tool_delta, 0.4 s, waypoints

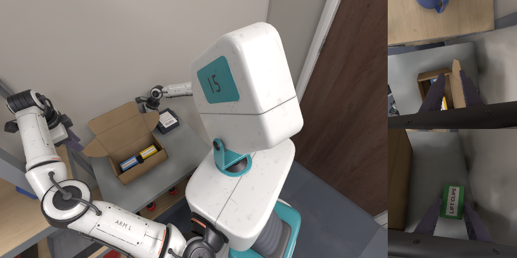R -398 723 701, -57 79 -23, -38 0 92, 48. L -520 497 432, -16 96 23, -55 -28 79, 34. Base. Camera 762, -9 73 68, 99 12 0

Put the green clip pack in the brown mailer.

R513495338506500494496 L500500500 B500500500
